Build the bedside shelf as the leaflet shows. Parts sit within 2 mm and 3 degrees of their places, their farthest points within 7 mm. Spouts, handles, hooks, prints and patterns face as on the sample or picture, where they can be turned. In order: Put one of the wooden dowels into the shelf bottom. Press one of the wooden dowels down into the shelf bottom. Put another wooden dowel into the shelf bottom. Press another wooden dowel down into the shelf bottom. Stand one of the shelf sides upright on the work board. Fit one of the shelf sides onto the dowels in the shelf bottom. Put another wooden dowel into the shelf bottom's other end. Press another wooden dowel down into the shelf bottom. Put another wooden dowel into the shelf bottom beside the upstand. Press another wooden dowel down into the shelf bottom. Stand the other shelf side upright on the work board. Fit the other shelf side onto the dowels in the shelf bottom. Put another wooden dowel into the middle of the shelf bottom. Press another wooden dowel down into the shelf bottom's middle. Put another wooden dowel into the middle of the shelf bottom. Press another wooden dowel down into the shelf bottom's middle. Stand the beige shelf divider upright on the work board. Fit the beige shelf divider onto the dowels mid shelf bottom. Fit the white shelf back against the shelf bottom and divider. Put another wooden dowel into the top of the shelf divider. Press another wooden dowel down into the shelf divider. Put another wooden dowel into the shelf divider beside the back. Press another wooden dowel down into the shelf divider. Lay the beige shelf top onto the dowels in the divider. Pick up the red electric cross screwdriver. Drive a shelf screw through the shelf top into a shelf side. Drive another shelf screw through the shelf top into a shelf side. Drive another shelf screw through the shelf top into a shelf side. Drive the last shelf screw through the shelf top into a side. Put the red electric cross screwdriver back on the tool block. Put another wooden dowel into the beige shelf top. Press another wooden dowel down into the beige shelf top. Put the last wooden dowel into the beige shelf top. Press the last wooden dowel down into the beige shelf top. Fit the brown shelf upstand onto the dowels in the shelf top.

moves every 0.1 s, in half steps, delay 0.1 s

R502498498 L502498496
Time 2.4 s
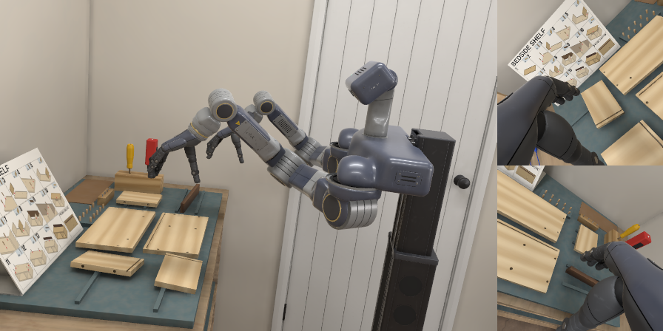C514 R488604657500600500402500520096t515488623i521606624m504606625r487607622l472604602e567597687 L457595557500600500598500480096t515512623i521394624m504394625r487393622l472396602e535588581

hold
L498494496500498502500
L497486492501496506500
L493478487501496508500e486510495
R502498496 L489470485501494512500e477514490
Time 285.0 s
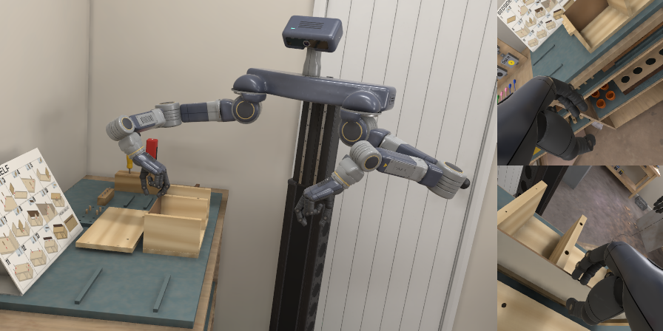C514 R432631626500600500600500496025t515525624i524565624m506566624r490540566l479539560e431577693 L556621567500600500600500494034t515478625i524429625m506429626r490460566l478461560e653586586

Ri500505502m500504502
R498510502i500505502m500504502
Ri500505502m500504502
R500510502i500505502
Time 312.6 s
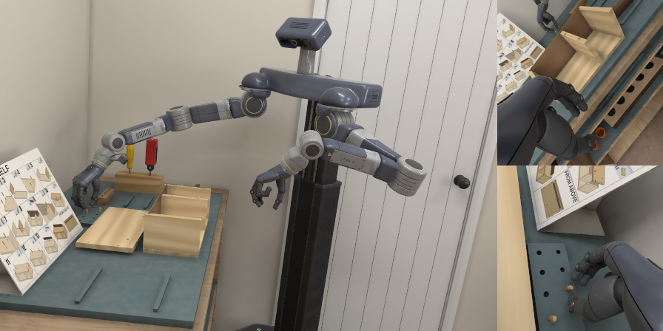C514 R372655647502600502434503425020t514530624i524565625m507564625r490540566l479539559e439584722 L525621597500600500593499462034t515478625i524429625m506429626r490460566l478461560e623586584

R506520499498498504500
R508520499i499495500m500495500
R504512500498500502500t500502501i499494500m500495500
R502506502t500502501i500495500m500495500
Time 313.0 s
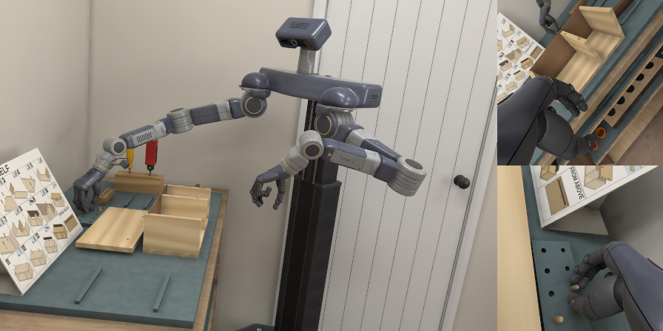C514 R373658646500600501434501425012t515533624i524560625m507559625r490540566l479539559e440586722 L525621597500600500593499462034t515478625i524429625m506429626r490460566l478461560e623586584

Rt500503500i500494500m500495500
Rt500505500i500494500m500495500
Rt500506500m500495500
Ri500499499m499500500
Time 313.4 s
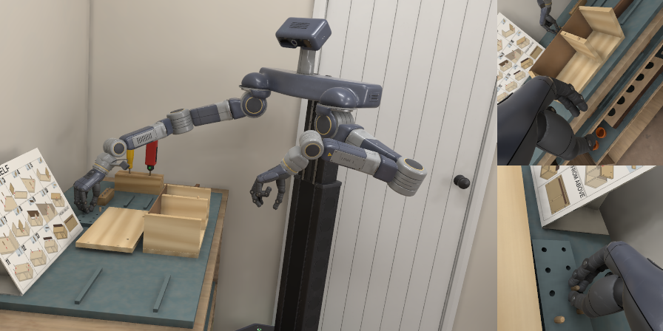C514 R372659646500600500434500425002t515536624i524553626m507554626r490540566l479539559e440587722 L525622596500600500593499462034t515478625i524429625m506429626r490460566l478461560e623586584

Rt500504500
Rt500502499i499496499m500498499r500500499
Rl500500499
Rt500502499m500496499r500500498
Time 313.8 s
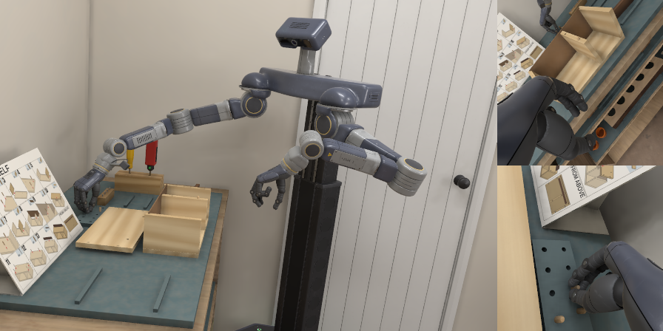C514 R373659646500600500434500425000t515539625i524553626m506554626r490540565l479539559e440587722 L525621597500600500593499462034t515478625i524429625m506429626r490460566l478461560e623586584

Rl500500499
Rl500500499
R504496502
R504492502500502500500
